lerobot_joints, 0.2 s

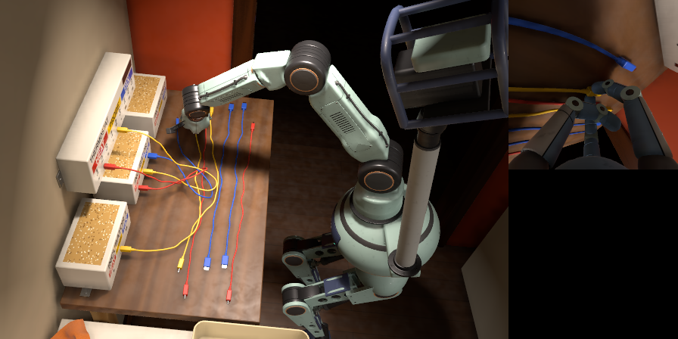R joints 12 25 94 -37 45 96, 514 -227 13, 8 -49 -87, 12 -86 50, 17, tips 0 28 101, 11 0 142, -11 0 142. Torso joints 148. Base. Camera 345 938 1129, -2 -67 -74, -100 -5 7
{"j1.pos": 11.6, "j2.pos": 24.9, "j3.pos": 93.7, "j4.pos": -37.3, "j5.pos": 45.4, "j6.pos": 96.1, "grip.pos": 12, "thumb_x.pos": 0.0, "thumb_y.pos": 28.3, "thumb_z.pos": 101.4, "index_x.pos": 10.9, "index_y.pos": -0.2, "index_z.pos": 142.2, "middle_x.pos": -10.8, "middle_y.pos": 0.3, "middle_z.pos": 142.2, "t1.pos": 147.6, "forward.pos": 0.0, "left.pos": 0.0, "turn_left.pos": 0.0}

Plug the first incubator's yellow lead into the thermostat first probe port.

{"j1.pos": 11.7, "j2.pos": 22.8, "j3.pos": 93.9, "j4.pos": -36.2, "j5.pos": 46.8, "j6.pos": 94.4, "grip.pos": 14, "thumb_x.pos": 0.0, "thumb_y.pos": 28.3, "thumb_z.pos": 101.9, "index_x.pos": -13.0, "index_y.pos": -1.6, "index_z.pos": 127.7, "middle_x.pos": 12.8, "middle_y.pos": -1.1, "middle_z.pos": 128.0, "t1.pos": 147.6, "forward.pos": 0.1, "left.pos": 0.0, "turn_left.pos": 0.0}
